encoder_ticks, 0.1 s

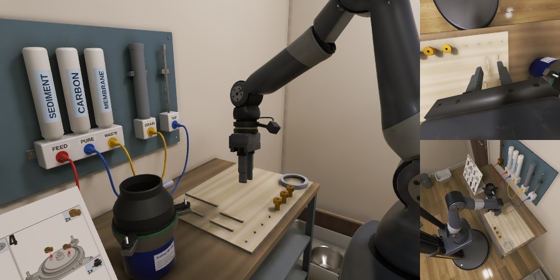R joints 3 28 95 12 65 -20, 442 25 149, -12 19 -97, -19 96 21, 34. Torso joints 485. Base. Camera 100 582 457, 61 -73 -29, -77 -63 -4
2079,2364,3133,2185,2784,1820,34,485,0,0,2048

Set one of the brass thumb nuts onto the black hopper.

2104,2348,3195,2110,2702,1638,34,485,0,0,2048
